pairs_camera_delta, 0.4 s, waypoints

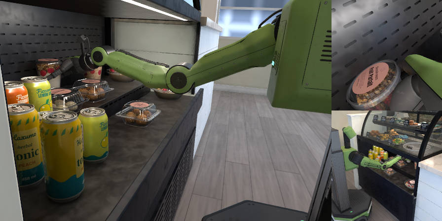R -422 -129 886, -83 53 -20, -40 -29 87, 69, tips 14 6 125, 20 91 126, 4 89 125, -13 88 122. Camera 824, 6 -95 -30

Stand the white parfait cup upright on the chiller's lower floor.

position x=+5 y=-9 z=-4 rotation rx=+0.1 ry=+0.0 rz=+0.1 grip=-16 thumb thumb_x=+2 thumb_y=+9 thumb_z=+0 index index_x=+0 index_y=-4 index_z=+0 middle middle_x=+0 middle_y=-5 middle_z=+0 ring ring_x=+0 ring_y=-2 ring_z=+0
